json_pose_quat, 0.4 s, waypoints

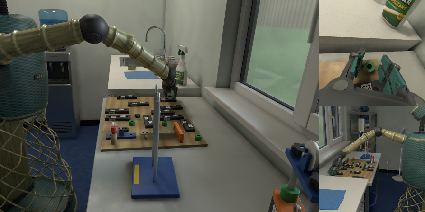R 779 451 47, -5 74 -67, 100 8 0, 46. Base. Camera 1065 -971 494, -23 91 -35, 97 26 4
{"arm": {"position": [0.779, 0.451, 0.047], "rotation": [0.298, -0.621, -0.670, -0.278], "gripper": 0.046}, "base": [0.000, 0.000, 0.000]}

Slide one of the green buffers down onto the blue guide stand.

{"arm": {"position": [0.779, 0.452, 0.044], "rotation": [0.297, -0.621, -0.670, -0.279], "gripper": 0.016}}
